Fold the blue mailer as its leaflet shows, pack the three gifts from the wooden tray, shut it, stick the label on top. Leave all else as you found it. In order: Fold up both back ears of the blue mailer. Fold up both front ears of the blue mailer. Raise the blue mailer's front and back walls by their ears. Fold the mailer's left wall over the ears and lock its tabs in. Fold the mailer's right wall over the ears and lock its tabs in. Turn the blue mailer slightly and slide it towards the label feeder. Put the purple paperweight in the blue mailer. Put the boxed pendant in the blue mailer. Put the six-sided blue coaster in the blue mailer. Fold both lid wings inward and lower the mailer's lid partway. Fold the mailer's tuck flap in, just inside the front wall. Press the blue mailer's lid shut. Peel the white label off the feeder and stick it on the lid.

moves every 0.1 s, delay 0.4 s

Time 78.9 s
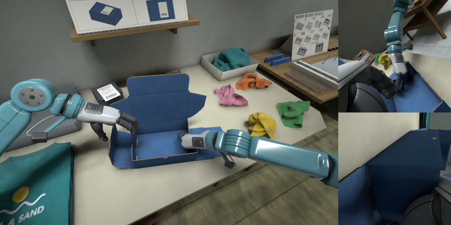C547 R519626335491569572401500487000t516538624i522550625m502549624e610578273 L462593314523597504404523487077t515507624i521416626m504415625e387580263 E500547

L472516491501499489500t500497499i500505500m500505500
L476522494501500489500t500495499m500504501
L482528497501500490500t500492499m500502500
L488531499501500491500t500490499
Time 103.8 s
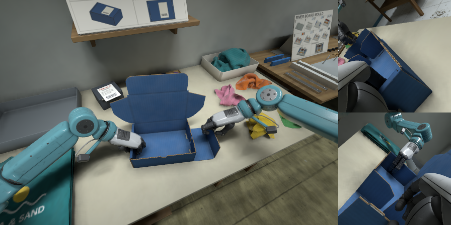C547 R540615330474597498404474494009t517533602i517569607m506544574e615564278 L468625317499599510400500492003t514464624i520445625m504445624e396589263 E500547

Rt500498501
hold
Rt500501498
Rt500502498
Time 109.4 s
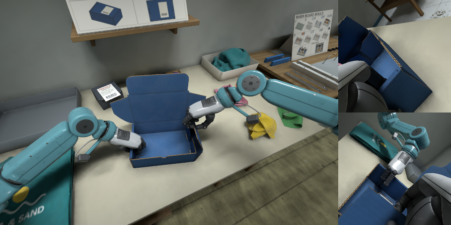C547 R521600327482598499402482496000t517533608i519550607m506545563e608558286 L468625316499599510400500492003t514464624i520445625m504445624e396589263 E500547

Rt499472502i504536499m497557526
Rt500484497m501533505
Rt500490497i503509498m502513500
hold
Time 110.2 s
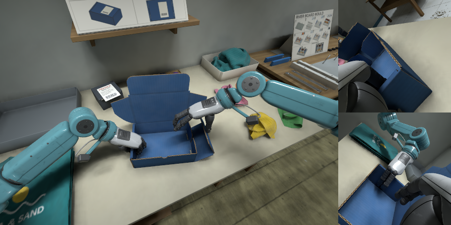C547 R521601326481598499402481496096t515486623i521606624m504605626e608558286 L468625316499599510400500492003t514463624i520445625m504444624e396589262 E500547

R509485494500495501500t500519503i500488500m500489500e506490498
R514481492500494501500t500516501i500489500m500488500
R522483492500495503500t500513500i500488500m500488500
R528489493499497506500t500511500i500488500m500488500
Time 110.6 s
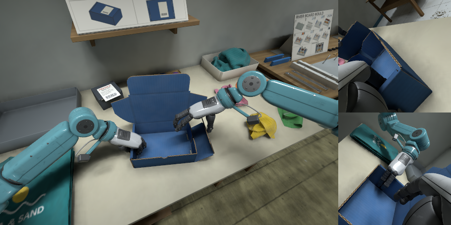C547 R521600326481598499402481495096t515488623i521599626m504602625e609558286 L468625316499599510400500492003t514463624i520445625m504444624e396589262 E500547

R533496493498499509500t500512500i500489500m500488500
R534500494498500510500t500510500i500495500m500490500
R534504496499501510500t500503500i500496500m500495500
R533508497499501511500t500502500m500497500
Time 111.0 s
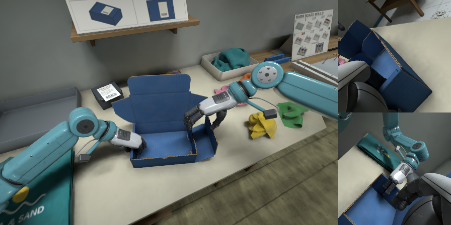C547 R528593323478597498403477488063t515507624i521584626m505587625e613555283 L468625316499599510400500492003t514463624i520445625m504444624e396590262 E500547

R530514498498501511500i500497500
R526520499498500511500t501509499i500493499m500497499 Lt502470486m500506498
R519526500498500511500t500501500i500499500m500499500e501511492
R513531501499500510500i500502500
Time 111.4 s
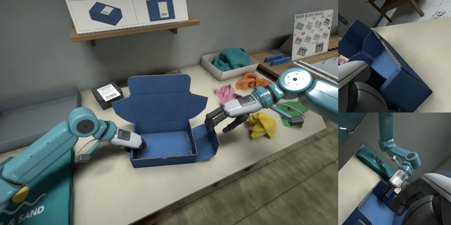C547 R540593321466594496407465489044t515517624i521576626m505576625e621557273 L468625316499599510400500492003t514463624i520445625m504444624e396590262 E500547

R507531502499500507500t500497500
R501528501499500504500t500499500
R497522500
R497515499500500501500
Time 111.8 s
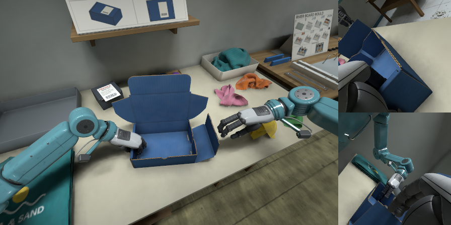C547 R550600320450587494414450490036t516522624i521571625m505574625e624561266 L468625316499599510400500492003t513463624i520445625m504444625e396590262 E500547

R498508500
R499503500
hold
hold
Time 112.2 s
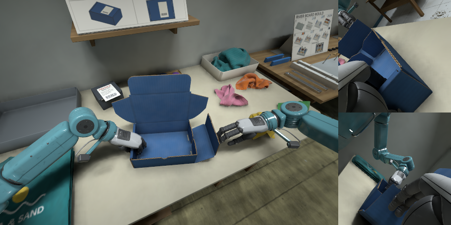C547 R551612320444583493418444491041t515519624i521574625m505574625e621567266 L468625316499599510400500492003t513463624i520445625m504444625e396590262 E500547

hold
R494500496500501499500
R488499491501502499500
R483495492m499500500
R482491496500501500500
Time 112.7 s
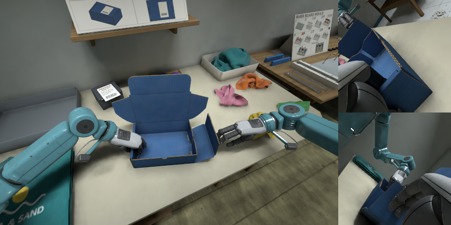C547 R551614320444582493418443491041t515519624i521575625m505574625e621569266 L468625316499599510400500492003t513463624i520445625m504444625e396589262 E500547

R480490499
R479491498m500501500
R472493498e495499508
R466494497
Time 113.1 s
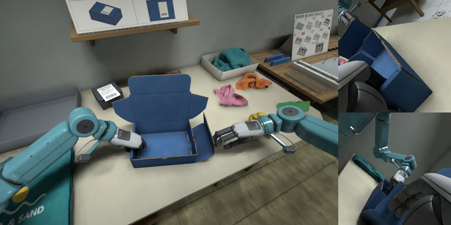C547 R547613318444583495418444492040t515519624i521575625m504574625e622568265 L468625316499599510400500492003t513463624i520445625m504444625e396590263 E500547

R467497498
R472501498
R478504498500500499500i500502500
R483505498501500498500
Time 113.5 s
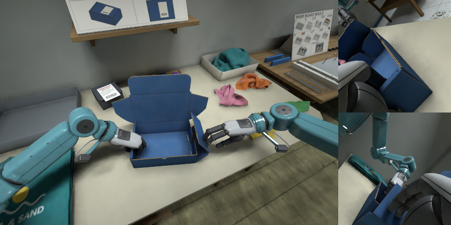C547 R537609317444583495417444492040t515519624i521574625m504575625e621568267 L468625316499599510400500492003t513463624i520445625m504444625e396590262 E500547

R487506499501500496500i500501500
R488508499501500494500i500499500m500499500
R490511499501500489500t500501500i500499500
R492512499501500484500e495485517
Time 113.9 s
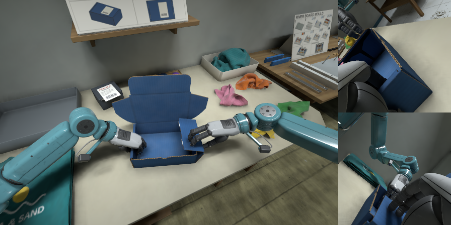C547 R525609316445583495417444492041t515519624i521574625m504575625e617570271 L468625316499599510400500492003t513463624i520445625m504444625e396590262 E500547

R494512500501500481500e494481520 Lt503470486
R496512500501500481500t500502500m501498500e491482520
R496511500502500482500
R496510500502500482500
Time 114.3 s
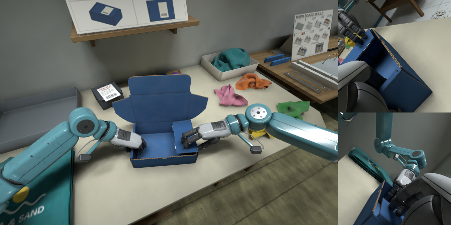C547 R521612316453588496412453492042t515518624i521575625m504576625e614570274 L468625316499599510400500492003t513463624i520445625m504444625e396590263 E500547

R496508500501500482500
R497506500501500483500
R499504500501500489500m499500500
hold
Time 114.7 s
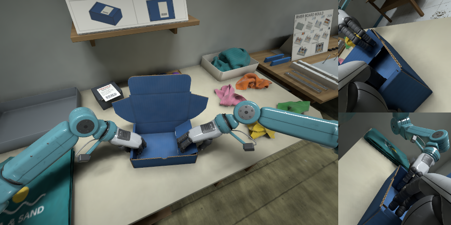C547 R520617315478597498403478491041t515519624i521575625m505574625e611562282 L468625316499599510400500492003t514463624i520445625m504444625e396590262 E500547

Rt500502500
hold
Rm500500501
R500502500t500501500i500495500
